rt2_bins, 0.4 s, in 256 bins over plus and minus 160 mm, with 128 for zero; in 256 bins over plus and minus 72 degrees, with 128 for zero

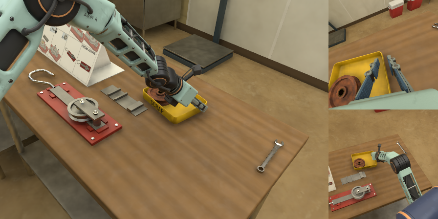R 769 13 47, 70 -9 -70, -14 -99 -1, 30. Base. Camera 129 -385 619, 58 51 -63, 69 -72 6

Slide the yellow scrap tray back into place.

0 128 128 119 128 128 128 200 128 128 128
